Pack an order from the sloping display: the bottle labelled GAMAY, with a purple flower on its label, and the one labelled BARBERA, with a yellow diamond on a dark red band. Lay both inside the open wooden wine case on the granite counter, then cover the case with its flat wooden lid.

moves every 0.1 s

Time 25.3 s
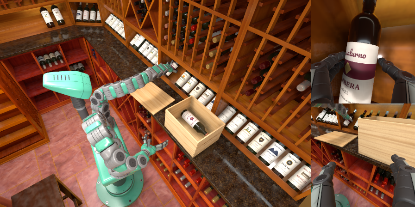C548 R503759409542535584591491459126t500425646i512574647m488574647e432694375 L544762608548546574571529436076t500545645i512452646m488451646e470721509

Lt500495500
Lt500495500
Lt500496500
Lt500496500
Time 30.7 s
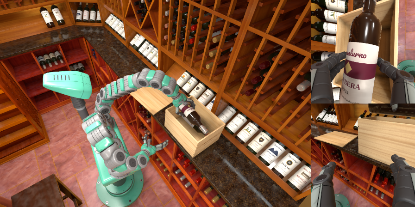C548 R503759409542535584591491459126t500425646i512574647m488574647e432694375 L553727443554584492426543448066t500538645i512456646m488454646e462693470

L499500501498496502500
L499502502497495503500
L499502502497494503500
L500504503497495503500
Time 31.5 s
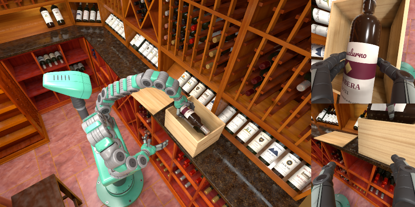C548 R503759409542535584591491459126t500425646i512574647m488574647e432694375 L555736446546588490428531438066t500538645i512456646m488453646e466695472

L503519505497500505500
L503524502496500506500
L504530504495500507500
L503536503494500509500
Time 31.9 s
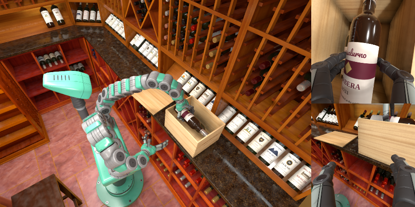C548 R503759409542535584591491459126t500425646i512574647m488574647e432694375 L556748447538591484425520436066t500538645i512456646m488453646e470697474

L501537501494500510500
L499538499493500510500
L497537498493500510500
L495534498493500510500
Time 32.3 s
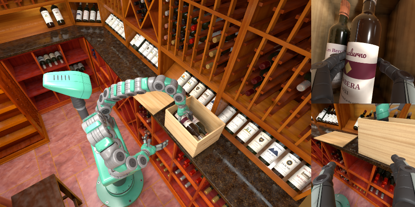C548 R503759409542535584591491459126t500425646i512574647m488574647e432694375 L556765446524594475424502435066t500538645i512456646m488453646e476703477

L495530497494500509500e515516508
L496523499496500507500
L496517500497500506500
L496511499497500504500
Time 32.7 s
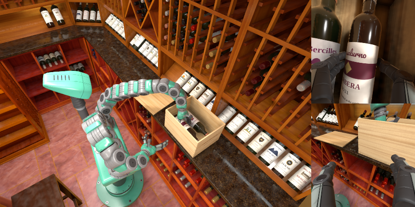C548 R503759409542535584591491459126t500425646i512574647m488574647e432694375 L554776445514594469424490435066t500538645i512456646m488453646e481709479

L498508500498500503500
L499502499
hold
hold
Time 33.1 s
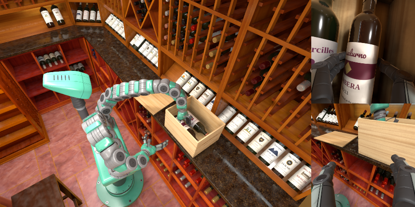C548 R503759409542535584591491459126t500425646i512574647m488574647e432694375 L553777445513594467424488436066t500538645i512455646m488453646e482710480

hold
L500497501
hold
hold
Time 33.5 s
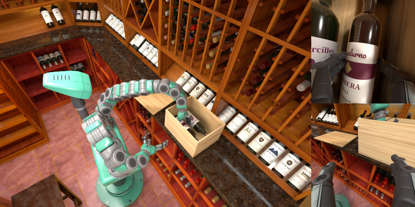C548 R503759409542535584591491459126t500425646i512574647m488574647e432694375 L553777445513594467424488436066t500538645i512456646m488453646e483710480

L500497500
hold
hold
hold
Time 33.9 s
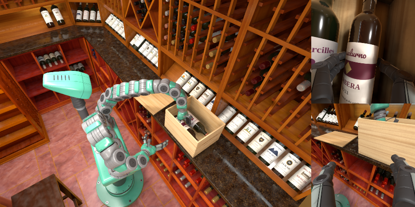C548 R503759409542535584591491459126t500425646i512574647m488574647e432694375 L553777445513594467424488436066t500538645i512456646m488453646e483710480

L500497501
hold
hold
hold
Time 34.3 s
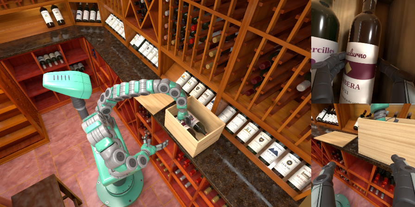C548 R503759409542535584591491459126t500425646i512574647m488574647e432694375 L554777445513594467424488436066t500538645i512456646m488453646e483710480

hold
L500500499t500470492i500523496m500525497
Lt500488499i500509500m500510500
Lt500501500i500499500m500499500
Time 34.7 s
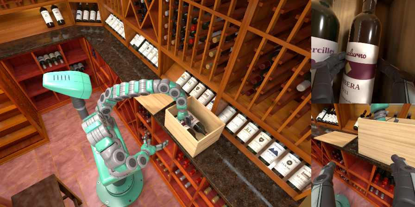C548 R503759409542535584591491459126t500425646i512574647m488574647e432694375 L554777445513594467424488436068t500539645i512455647m488452647e483710480

Lt500501500i500499500m500499500
Lt500501500i500499500m500499500
Lt500501500i500498500m500498500
Lt500502500i500497500m500497500
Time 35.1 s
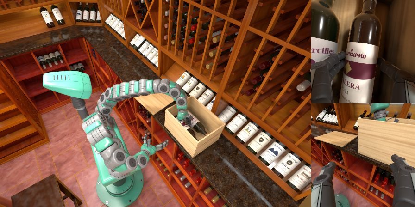C548 R503759409542535584591491459126t500425646i512574647m488574647e432694375 L554777445513594467424488436072t500541645i512452647m488451647e483710480

Lt500502500i500498500
Li500499500m500497500
Li500501500
hold
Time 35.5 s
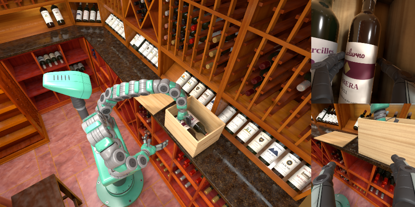C548 R503759409542535584591491459126t500425646i512574647m488574647e432694375 L554777445513594467424488436075t500543645i512451647m488449647e483710480

Lm500498499
L500499501m500498499
L500493501
L501485501
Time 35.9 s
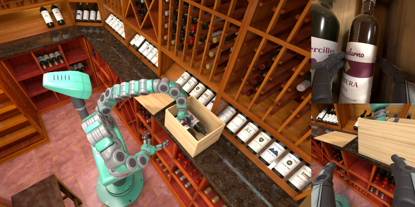C548 R503759409542535584591491459126t500425646i512574647m488574647e432694375 L553775445513594468424488436076t500543645i512451647m488448646e483710481

L503475501501500497500i500501500
L504469503503500494500m500501500
L503472502505500493500t500503500i500502500m500502501
L503481502505500494500t500504500m500504500
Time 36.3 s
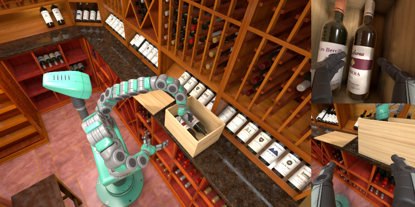C548 R503759409542535584591491459126t500425646i512574647m488574647e432694375 L555764446520594472424497435076t500544645i512453647m488448646e481706481

L502492501t500504500m500504500
Lm500505500
L500500500500500499500
hold
